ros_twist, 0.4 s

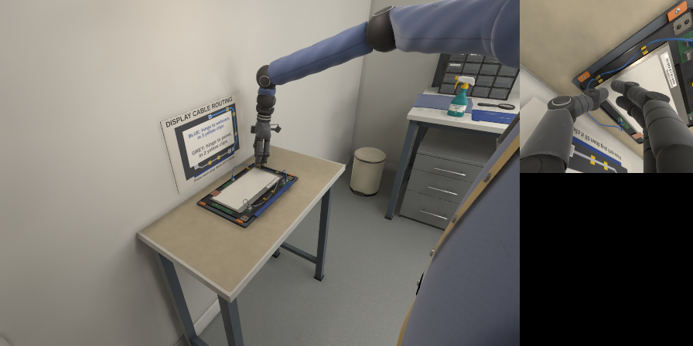R 932 -408 886, 5 19 -98, -86 50 5, 8, tips 0 -8 174, 15 16 178, -15 28 178. Base. Camera 164 330 1468, 61 -59 -52, -72 -70 -5

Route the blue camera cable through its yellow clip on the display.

twist: {linear: {x: 0.004, y: 0.016, z: -0.002}, angular: {x: -0.51, y: 0.01, z: -0.05}}
gripper: {position: 0.008}
thumb: {thumb_x: 0.000, thumb_y: 0.000, thumb_z: 0.000}
index: {index_x: 0.000, index_y: 0.000, index_z: 0.000}
middle: {middle_x: 0.000, middle_y: 0.000, middle_z: 0.000}
cmd_vel: {linear: {x: 0.000, y: 0.000}, angular: {z: -0.002}}
